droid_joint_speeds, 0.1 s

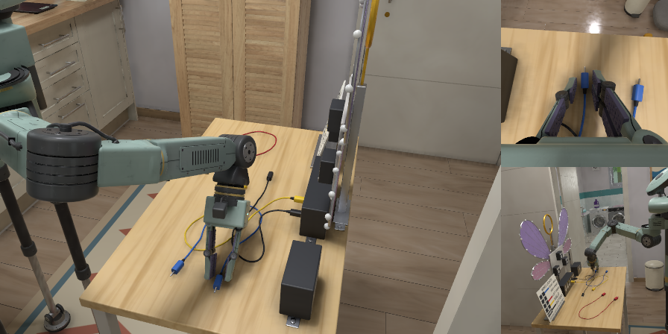R joints 27 105 -108 112 -97 101 157, 680 54 28, 16 -57 -81, -96 -26 0, 26. Torso joints 616. Base. Camera 1003 -451 675, -37 74 -55, 89 45 1

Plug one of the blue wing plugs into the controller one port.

[-0.01, -0.01, -0.01, -0.01, -0.01, 0.00, 0.00, 1.00, 0.000, 0.000, 0.000, 0.00]
